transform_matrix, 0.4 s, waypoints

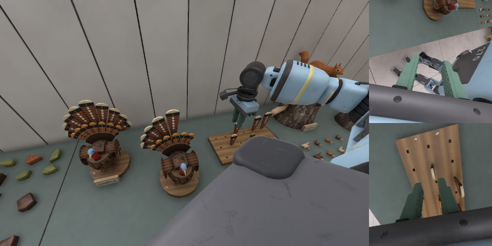R 350 -518 184, 0 1 -100, 91 -41 0, 26. L 329 257 410, 0 -70 -71, -72 -49 48, 37. Base. Head -40 42. Camera 146 -54 581, 57 -48 -66, -64 -77 0
right matrix: 0.413 0.911 0.002 0.350 0.911 -0.413 0.005 -0.518 0.005 0.000 -1.000 0.184; gripper: 0.026
left matrix: 0.691 -0.723 0.003 0.329 -0.511 -0.492 -0.705 0.257 0.511 0.485 -0.710 0.410; gripper: 0.037
base: 0.000 0.000 0.000
head: -0.697 0.725

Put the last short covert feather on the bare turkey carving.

right matrix: 0.414 0.910 0.002 0.305 0.910 -0.414 0.001 -0.624 0.002 0.001 -1.000 0.109
left matrix: 0.691 -0.723 0.003 0.329 -0.512 -0.492 -0.704 0.257 0.511 0.485 -0.710 0.410
